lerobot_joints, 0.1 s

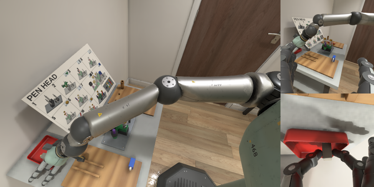R joints 86 -8 -102 41 -46 -19 34, 801 95 38, 65 14 -75, -21 98 1, 18, tips 0 -19 145, 23 88 141, 0 17 146, -23 84 143. L joints -21 59 37 113 -58 50 143, 445 313 225, 34 -94 -7, -94 -35 6, 126, tips 0 76 145, 23 -74 147, 0 -74 147, -23 -74 147. Torso joints 640. Base. Camera 435 167 642, 14 -65 -74, -96 -27 7
{"right_j1.pos": 86.1, "right_j2.pos": -7.8, "right_j3.pos": -101.8, "right_j4.pos": 41.4, "right_j5.pos": -45.7, "right_j6.pos": -19.3, "right_j7.pos": 34.2, "right_grip.pos": 15, "right_thumb_x.pos": 0.0, "right_thumb_y.pos": -19.0, "right_thumb_z.pos": 144.7, "right_index_x.pos": 23.0, "right_index_y.pos": 87.9, "right_index_z.pos": 140.6, "right_middle_x.pos": 0.0, "right_middle_y.pos": 17.0, "right_middle_z.pos": 146.1, "right_ring_x.pos": -23.0, "right_ring_y.pos": 83.6, "right_ring_z.pos": 143.2, "left_j1.pos": -20.9, "left_j2.pos": 59.2, "left_j3.pos": 36.7, "left_j4.pos": 112.5, "left_j5.pos": -58.5, "left_j6.pos": 49.8, "left_j7.pos": 142.8, "left_grip.pos": 100, "left_thumb_x.pos": 0.0, "left_thumb_y.pos": 75.7, "left_thumb_z.pos": 144.9, "left_index_x.pos": 23.0, "left_index_y.pos": -74.1, "left_index_z.pos": 146.5, "left_middle_x.pos": 0.0, "left_middle_y.pos": -74.1, "left_middle_z.pos": 146.5, "left_ring_x.pos": -23.0, "left_ring_y.pos": -74.1, "left_ring_z.pos": 146.5, "t1.pos": 640.1, "forward.pos": 0.0, "left.pos": 0.0, "turn_left.pos": 0.0}

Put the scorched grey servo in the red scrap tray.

{"right_j1.pos": 87.0, "right_j2.pos": -7.7, "right_j3.pos": -102.6, "right_j4.pos": 42.1, "right_j5.pos": -46.0, "right_j6.pos": -18.6, "right_j7.pos": 35.4, "right_grip.pos": 23, "right_thumb_x.pos": 0.0, "right_thumb_y.pos": -26.5, "right_thumb_z.pos": 144.7, "right_index_x.pos": 23.0, "right_index_y.pos": 93.1, "right_index_z.pos": 137.0, "right_middle_x.pos": 0.0, "right_middle_y.pos": 24.6, "right_middle_z.pos": 146.1, "right_ring_x.pos": -23.0, "right_ring_y.pos": 91.3, "right_ring_z.pos": 138.6, "left_j1.pos": -20.9, "left_j2.pos": 59.2, "left_j3.pos": 36.8, "left_j4.pos": 112.6, "left_j5.pos": -58.5, "left_j6.pos": 49.8, "left_j7.pos": 142.9, "left_grip.pos": 100, "left_thumb_x.pos": 0.0, "left_thumb_y.pos": 75.8, "left_thumb_z.pos": 144.9, "left_index_x.pos": 23.0, "left_index_y.pos": -74.1, "left_index_z.pos": 146.5, "left_middle_x.pos": 0.0, "left_middle_y.pos": -74.1, "left_middle_z.pos": 146.5, "left_ring_x.pos": -23.0, "left_ring_y.pos": -74.1, "left_ring_z.pos": 146.5, "t1.pos": 639.4, "forward.pos": 0.0, "left.pos": 0.0, "turn_left.pos": 0.0}
